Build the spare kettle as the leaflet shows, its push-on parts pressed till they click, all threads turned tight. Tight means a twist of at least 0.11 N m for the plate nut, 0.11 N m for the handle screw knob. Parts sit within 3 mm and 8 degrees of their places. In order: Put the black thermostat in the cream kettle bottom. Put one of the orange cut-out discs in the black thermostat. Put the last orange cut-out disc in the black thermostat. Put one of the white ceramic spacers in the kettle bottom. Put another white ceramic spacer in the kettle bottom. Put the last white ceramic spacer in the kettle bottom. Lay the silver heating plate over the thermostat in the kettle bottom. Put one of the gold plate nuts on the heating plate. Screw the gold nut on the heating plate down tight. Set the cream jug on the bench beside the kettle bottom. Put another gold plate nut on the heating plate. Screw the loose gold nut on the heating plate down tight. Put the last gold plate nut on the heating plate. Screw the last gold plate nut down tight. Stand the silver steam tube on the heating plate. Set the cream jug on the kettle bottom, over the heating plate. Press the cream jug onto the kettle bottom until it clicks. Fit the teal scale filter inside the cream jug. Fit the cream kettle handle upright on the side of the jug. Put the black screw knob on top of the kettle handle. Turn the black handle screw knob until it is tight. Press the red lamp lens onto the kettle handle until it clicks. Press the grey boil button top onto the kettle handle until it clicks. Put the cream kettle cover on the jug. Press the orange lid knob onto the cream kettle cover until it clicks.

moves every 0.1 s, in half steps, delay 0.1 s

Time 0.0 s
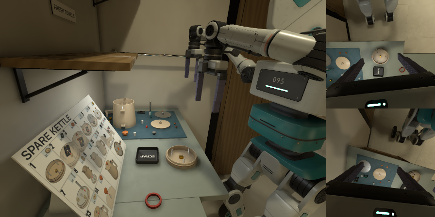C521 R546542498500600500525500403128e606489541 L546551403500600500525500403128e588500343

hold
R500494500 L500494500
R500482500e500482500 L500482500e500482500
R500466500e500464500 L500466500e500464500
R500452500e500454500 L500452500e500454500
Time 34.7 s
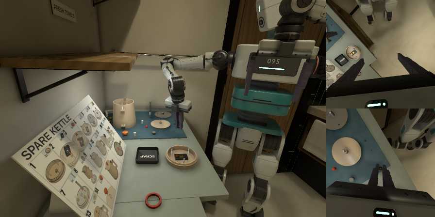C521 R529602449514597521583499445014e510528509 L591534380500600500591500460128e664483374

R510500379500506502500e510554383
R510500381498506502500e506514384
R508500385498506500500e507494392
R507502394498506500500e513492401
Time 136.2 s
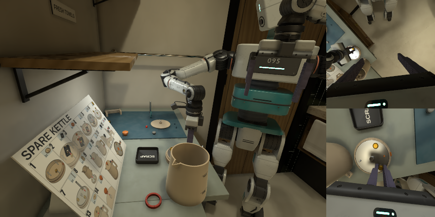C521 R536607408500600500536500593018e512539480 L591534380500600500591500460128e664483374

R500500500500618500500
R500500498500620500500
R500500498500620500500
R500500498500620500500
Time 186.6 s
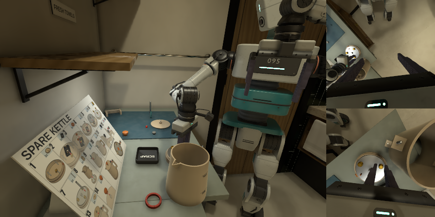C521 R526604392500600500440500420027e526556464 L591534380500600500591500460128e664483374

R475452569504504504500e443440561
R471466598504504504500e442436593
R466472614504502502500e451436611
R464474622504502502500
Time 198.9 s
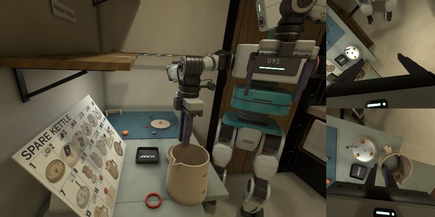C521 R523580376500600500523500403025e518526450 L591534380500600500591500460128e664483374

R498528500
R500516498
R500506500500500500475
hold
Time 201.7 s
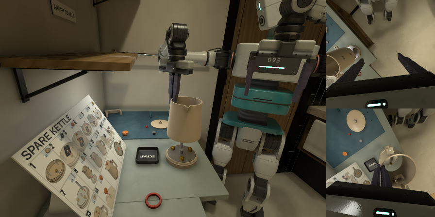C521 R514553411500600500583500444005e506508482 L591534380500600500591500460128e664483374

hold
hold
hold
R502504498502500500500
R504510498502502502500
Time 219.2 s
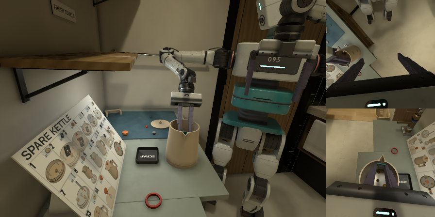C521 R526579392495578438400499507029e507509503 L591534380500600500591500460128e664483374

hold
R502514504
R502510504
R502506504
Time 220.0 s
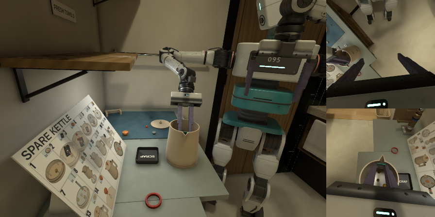C521 R526579392496579439400500507032e507509503 L591534380500600500591500460128e664483374

hold
R500492500
R500486500
R500478500
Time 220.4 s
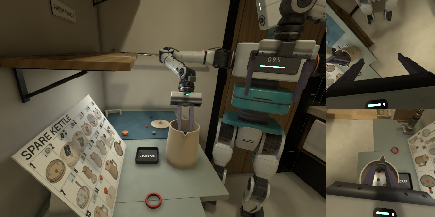C521 R526578392496580440400500507034e507509503 L591534380500600500591500460128e664483374

R500474500504500500500
R498470500522502499500
R496470498542504498466e494460416
R498480498558502497500
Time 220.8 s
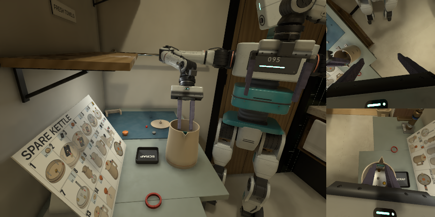C521 R526573392496586449400500508034e507507500 L591534380500600500591500460128e664483374

R498490500564500495500
R502500500556500495500
R502504500544500496500
R502506500530500499500
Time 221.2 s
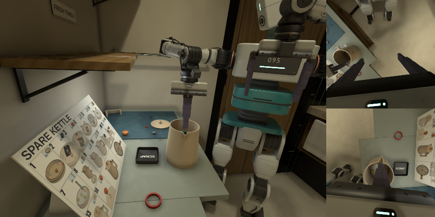C521 R526571392499599489400500508000e508498475 L591534380500600500591500460128e664483374

R502504500516500499500
hold
hold
hold
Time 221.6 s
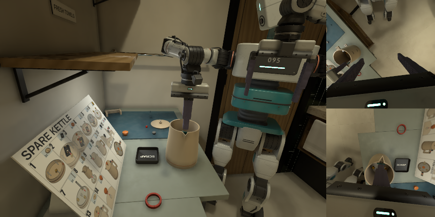C521 R526571392501600500400501508000e511497465 L591534380500600500591500460128e664483374

hold
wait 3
R498504500
R498510500502502500500
R498518500
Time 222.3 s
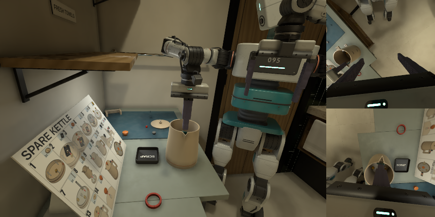C521 R526572392500600500400500509000e511497465 L591534380500600500591500460128e664483374

R500522500
R500524500
R500524500e500504498
R500528500e502502494
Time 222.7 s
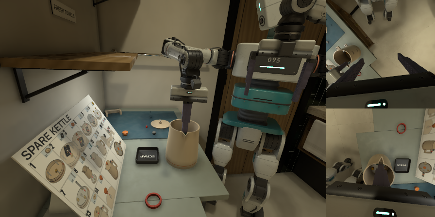C521 R526575392500600500400500509000e511499465 L591534380500600500591500460128e664483374

R500524500
R502524500
R502524500502500500500
hold
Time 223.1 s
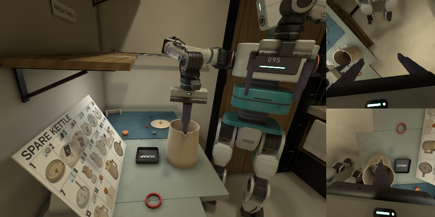C521 R526576392500600500400500509000e511498464 L591534380500600500591500460128e664483374

hold
R500520502
R500514502
R502506500
R502494500
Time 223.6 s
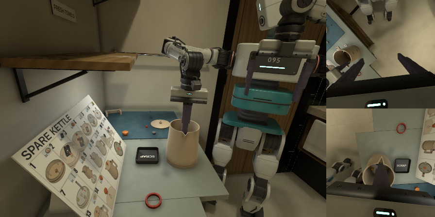C521 R526576392499600500400499509000e511498464 L591534380500600500591500460128e664483374

R502482500
R500470502
R499460514
R496454532
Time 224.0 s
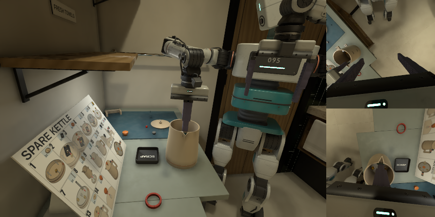C521 R526572392500600501400500509000e511497465 L591534380500600500591500460128e664483374

R491466563
R486480589
R483488607e483510607
R484490615e490520617
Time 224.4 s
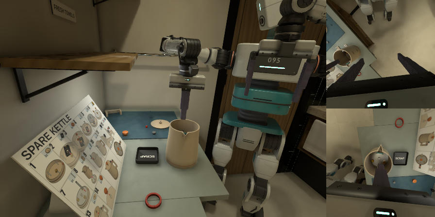C521 R524565405500600500400500509000e508496478 L591534380500600500591500460128e664483374

R484492621e500528616
R484492621
R484492615
R483494609
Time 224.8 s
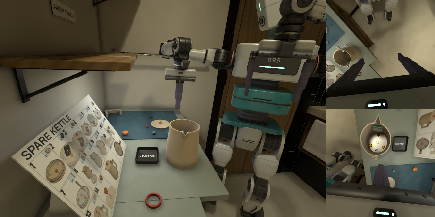C521 R521563430500600500400500509000e508502504 L591534380500600500591500460128e664483374

R486502589
R491514563
R496522534
R499524514
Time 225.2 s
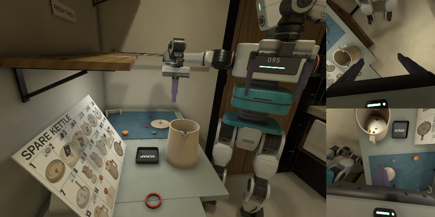C521 R518563449500600499400500509000e514512522 L591534380500600500591500460128e664483374

R498516504
hold
hold
hold
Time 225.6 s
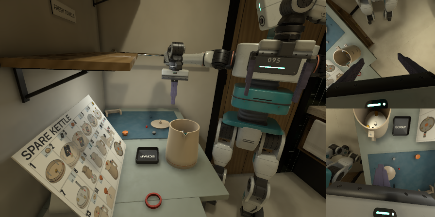C521 R517567451500600500400500509000e515513524 L591534380500600500591500460128e664483374

R502504500 L500504500
R500512500e500514500 L500512500e500510500
R500526500e500528500 L500524500e500522500
R500536500e500536502 L500536500e500534500
R500546500e500538502 L500546500e502542498
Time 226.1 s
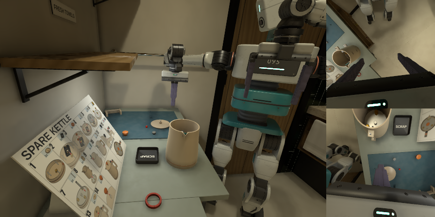C521 R518570451500600501400500509000e514516524 L591537380500600500591500460128e664486374

R500546500e500540502 L500548500e502544498
R500540500e500540500 L500542498e500540500
R500542500e500540502 L500542500e500540500
R500540500e500540500 L500538500e500540500
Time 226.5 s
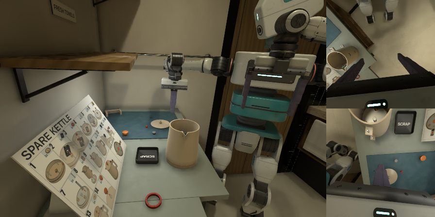C521 R518579451500600501400500509000e515525525 L591547380500600500591500460128e664495374

R498538500e500540500 L500538500e500540500
R500538500e500540500 L500540500e500540500
R500538500e500538500 L500538500e500538500
R500538500e500536500 L500538500e500538500
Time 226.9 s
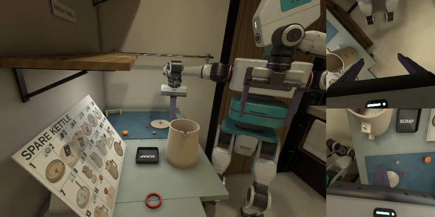C521 R518588451500600501400500509000e515534525 L591556380500600500591500460128e664504374

R500538500e500538500 L500538500e500538500
R500538500e500540500 L500538500e500538500
R500536500e500538500 L500536500e500536500
R500536500e500536500 L500536500e500536500
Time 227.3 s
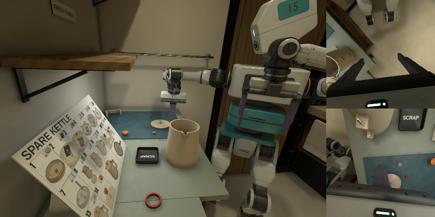C521 R518597451500600501400500509000e515542525 L591564380500600500591500460128e664512374

R500536500e500536500 L500536500e500536500
R500532500e500536500 L500532500e500534502
R500524500e500536498 L500524500e500530504
R500512500e500522498 Le500516504
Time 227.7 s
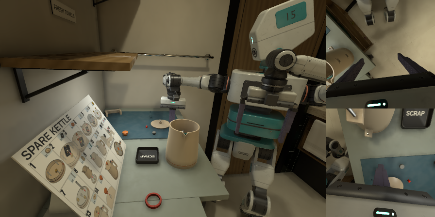C521 R518604451500600500400500509000e515550525 L591572380500600500591500460128e664520374

hold
hold
hold
L500504500
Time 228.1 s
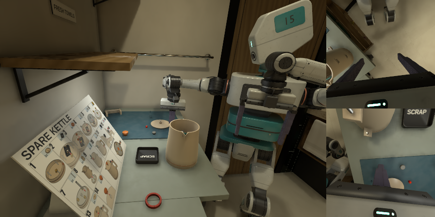C521 R518606451500600500400500509000e514553524 L591573380500600500591500460128e664522374

R500500500
R500494500500504500500
R500486500500510500530
R494482506502526500500
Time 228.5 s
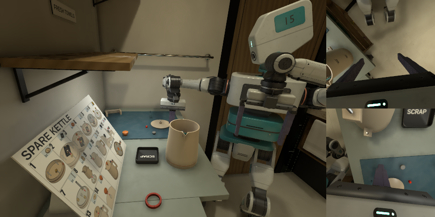C521 R518605451500600501401500510000e514553524 L591573380500600500591500460128e664522374

R489484517506546498500
R483492525508562498500
R477498531508572496500
R474502533506576496500
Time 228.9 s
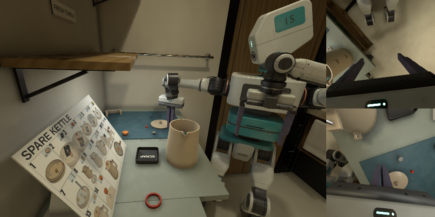C521 R515602454502600504409500541017e515552525 L591573380500600500591500460128e664522374

R474502533506576496500
R476502533506576494500e513516519
R475502531506576494500e513520519
R475502531504576492500e515510521
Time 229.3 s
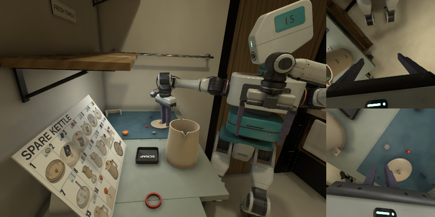C521 R510602461509599505446500584030e517555529 L591573380500600500591500460128e664522374

R475502531504576492500e520498531
R473502529502578492500e522488533
R471500527502578494500e522490531
R471498525500576494500e524486533
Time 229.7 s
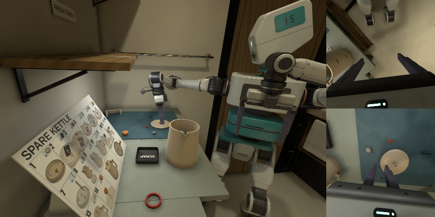C521 R504603468517599499502500600030e521555535 L591573380500600500591500460128e664522374

R469498524498576492500e526490533
R467498524496576492500e528506531
R465498524496576494500
R463498524496576494500
